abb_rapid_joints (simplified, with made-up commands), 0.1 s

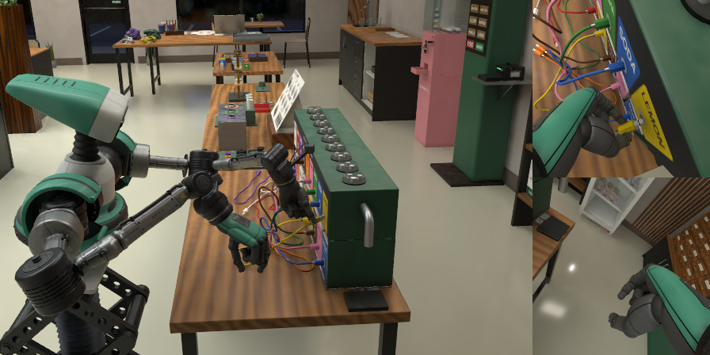R joints 99 83 -69 123 73 -83 48, 475 -328 263, 1 0 -100, 99 -17 1, 14, tips 15 27 124, 15 67 125, 7 43 74, -10 40 66, -21 39 59. L joints 85 13 -61 73 45 -101 154, 657 36 198, 49 -46 -74, 1 -85 53, 4, tips 14 -33 124, 16 -58 125, 6 -45 62, -10 -43 56, -22 -42 51. Torso joints 226. Base. Camera 469 -1383 875, 4 93 -36, 100 -5 -2
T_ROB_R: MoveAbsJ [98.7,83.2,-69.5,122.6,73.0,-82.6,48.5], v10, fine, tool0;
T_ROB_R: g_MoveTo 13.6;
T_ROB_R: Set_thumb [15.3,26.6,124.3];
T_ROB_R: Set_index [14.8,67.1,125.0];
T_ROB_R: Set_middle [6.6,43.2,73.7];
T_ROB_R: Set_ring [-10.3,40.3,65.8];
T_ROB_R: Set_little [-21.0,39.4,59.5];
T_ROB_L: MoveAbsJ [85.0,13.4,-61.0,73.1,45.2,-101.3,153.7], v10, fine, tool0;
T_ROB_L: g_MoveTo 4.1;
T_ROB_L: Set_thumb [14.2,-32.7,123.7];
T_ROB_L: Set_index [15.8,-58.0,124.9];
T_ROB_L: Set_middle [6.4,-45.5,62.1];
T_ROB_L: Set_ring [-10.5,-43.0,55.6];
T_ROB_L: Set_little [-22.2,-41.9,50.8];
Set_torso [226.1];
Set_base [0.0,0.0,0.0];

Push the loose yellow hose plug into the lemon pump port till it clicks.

T_ROB_R: Set_thumb [15.1,26.2,124.2];
T_ROB_R: Set_index [14.6,66.6,125.0];
T_ROB_R: Set_middle [6.5,42.8,73.3];
T_ROB_R: Set_ring [-10.3,40.2,65.7];
T_ROB_R: Set_little [-20.6,39.5,59.6];
T_ROB_L: MoveAbsJ [84.7,13.7,-60.9,74.1,45.2,-101.8,154.2], v40, fine, tool0;
T_ROB_L: g_MoveTo 0.0;
T_ROB_L: Set_thumb [20.2,-61.6,111.6];
T_ROB_L: Set_index [21.4,-31.0,111.9];
T_ROB_L: Set_middle [6.4,-45.6,62.1];
T_ROB_L: Set_ring [-10.6,-43.2,55.3];
T_ROB_L: Set_little [-21.8,-41.9,50.9];
Set_base [0.1,0.0,0.0];
